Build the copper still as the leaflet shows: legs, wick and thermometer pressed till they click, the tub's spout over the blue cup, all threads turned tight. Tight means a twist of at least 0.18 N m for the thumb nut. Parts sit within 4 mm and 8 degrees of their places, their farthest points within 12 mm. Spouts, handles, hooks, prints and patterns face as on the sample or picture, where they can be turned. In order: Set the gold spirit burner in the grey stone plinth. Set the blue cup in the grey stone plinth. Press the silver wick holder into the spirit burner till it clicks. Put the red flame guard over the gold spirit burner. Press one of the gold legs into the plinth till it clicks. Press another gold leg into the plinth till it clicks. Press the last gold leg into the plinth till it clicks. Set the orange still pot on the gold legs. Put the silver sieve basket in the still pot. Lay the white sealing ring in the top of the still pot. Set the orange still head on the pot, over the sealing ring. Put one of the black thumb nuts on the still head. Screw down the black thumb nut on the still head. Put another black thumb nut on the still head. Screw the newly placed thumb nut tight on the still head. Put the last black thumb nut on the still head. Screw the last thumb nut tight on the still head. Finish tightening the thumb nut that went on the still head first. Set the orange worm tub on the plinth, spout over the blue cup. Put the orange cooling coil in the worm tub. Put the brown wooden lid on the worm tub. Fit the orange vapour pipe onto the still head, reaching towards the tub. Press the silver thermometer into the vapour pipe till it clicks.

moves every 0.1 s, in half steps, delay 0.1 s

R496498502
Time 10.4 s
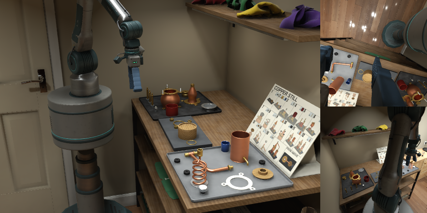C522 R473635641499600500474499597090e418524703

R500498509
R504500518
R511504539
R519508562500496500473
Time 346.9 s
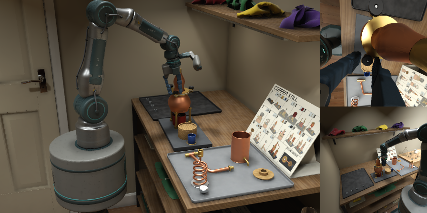C522 R527657689518598501598482509034e442552643

R499456498500498500500
R499432498498490501500
R499414498496480502500
R497408499495466502500
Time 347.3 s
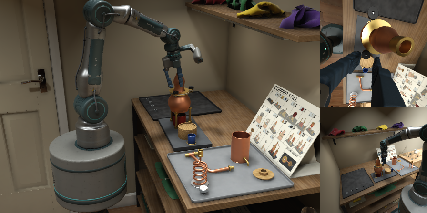C522 R527644689518598501597482516034e439551640

R497412499492452506500
R497422499492446506500
R497430499492444506500
R496436500492442506500
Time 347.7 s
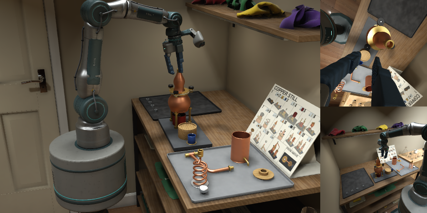C522 R527628689513599501585488551034e438551640

R498436501492442506500
R499438503494442505500
R501436502495442504500
R500436504496444506500
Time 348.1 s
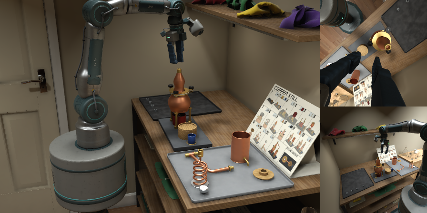C522 R527615690509600501557494582034e440551641

R502436505496444506500
R507440510496442506500
R508440514496442506500
R512446521496442506500
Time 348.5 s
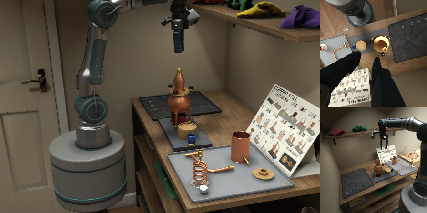C522 R529602692503600501520499598034e446553644

R518454529498442505500
R525474537499444507500
R528496542501444506500
R525524537501442506500
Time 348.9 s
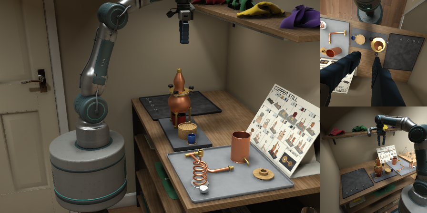C522 R534597700499600500479500598034e457557652

R518542529501442506500
R511554519501444506500
R508558514503444507500
R506560508505442506500
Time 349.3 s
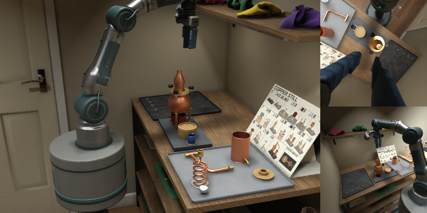C522 R537607705494600499441497581034e462560655

R505558506505442506500
R502558504504444505500
R502560504505444506500
R501560502505444506500
